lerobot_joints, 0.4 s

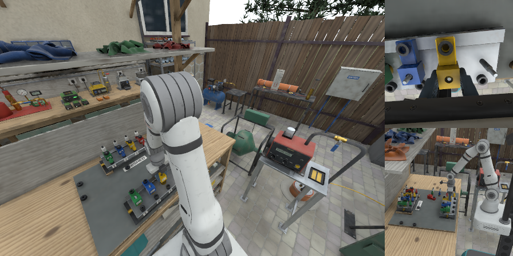R joints 3 15 133 0 33 -11, 425 -18 110, -2 0 -100, 16 -99 0, 35. Torso joints 540. Base. Camera -6 98 728, 65 -49 -58, -60 -80 0
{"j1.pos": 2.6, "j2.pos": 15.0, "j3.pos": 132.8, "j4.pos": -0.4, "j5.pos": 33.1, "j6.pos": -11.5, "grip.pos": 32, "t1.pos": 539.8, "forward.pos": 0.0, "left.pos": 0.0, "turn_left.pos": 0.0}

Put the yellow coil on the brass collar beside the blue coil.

{"j1.pos": 2.7, "j2.pos": 17.8, "j3.pos": 133.7, "j4.pos": -0.2, "j5.pos": 29.1, "j6.pos": -11.7, "grip.pos": 23, "t1.pos": 539.8, "forward.pos": 0.2, "left.pos": 0.0, "turn_left.pos": 0.0}
